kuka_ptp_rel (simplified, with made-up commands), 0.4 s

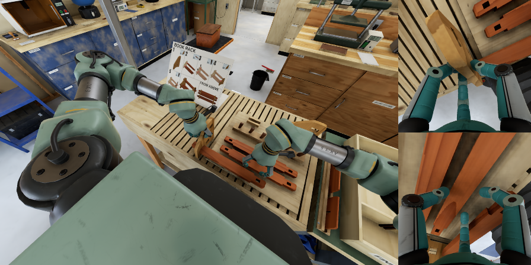R joints 74 19 -94 107 -140 104 57, 417 -29 48, 0 0 -100, -100 -1 0, 61, tips 0 -39 146, 33 19 146, -33 19 147. L joints 85 63 -103 141 -146 84 -28, 383 234 114, 30 -13 -95, 3 -99 14, 8, tips 0 19 145, 7 -6 144, -3 -6 145. Torso joints 487. Base. Camera 85 42 613, 48 34 -81, 57 -82 0

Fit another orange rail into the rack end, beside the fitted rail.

R: PTP_REL {A1 -1.45, A2 -0.15, A3 -0.67, A4 -1.20, A5 -0.93, A6 -1.35, A7 -0.03}
R: GRIP(64.8)
R: SET_thumb({thumb_x 0.0, thumb_y -4.5, thumb_z 1.0})
R: SET_index({index_x 5.4, index_y 3.0, index_z 0.7})
R: SET_middle({middle_x -5.4, middle_y 3.2, middle_z 0.7})
L: GRIP(30.0)
